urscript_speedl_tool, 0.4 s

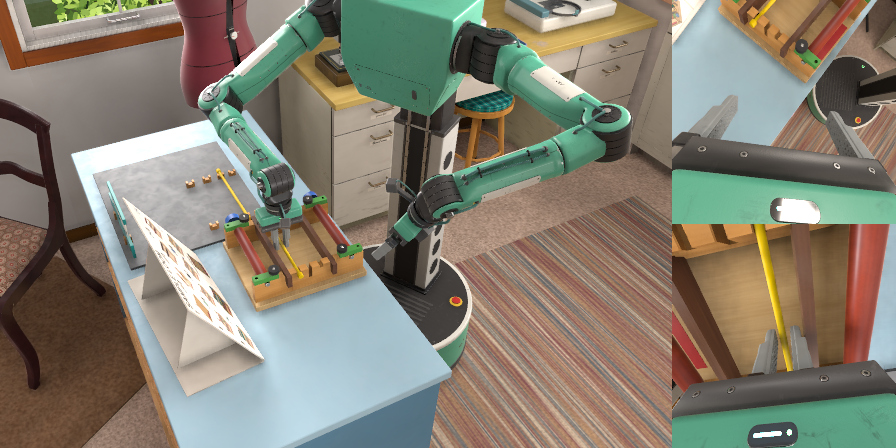R -141 1189 1313, 1 100 0, -91 1 -42, 17. L 131 1032 1153, -43 85 31, 57 0 82, 110. Base. Camera 1267, 0 65 76, 100 0 0

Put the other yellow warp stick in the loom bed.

speedl(in_tool([-0.072, 0.005, -0.088, 0.00, 0.00, 0.00]), a=5) # right
rq_move(216) # right
speedl(in_tool([-0.001, 0.000, 0.000, 0.00, 0.00, 0.00]), a=5) # left
rq_move(1) # left
set_base([0.000, 0.000, 0.000])
